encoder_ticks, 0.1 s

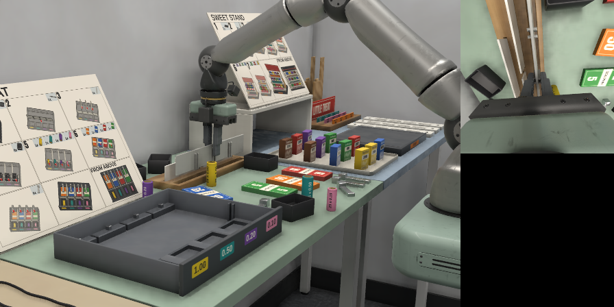R joints 7 45 7 76 -5 59 -90, 662 -34 68, 0 0 -100, -100 0 0, 14. Torso joints 449. Base. Camera -153 1290 415, 49 -84 -22, -86 -50 2
2131,2558,2125,2914,1987,2722,1028,14,449,0,0,2048

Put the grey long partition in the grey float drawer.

2113,2515,2130,2931,1989,2748,1049,0,449,0,0,2048
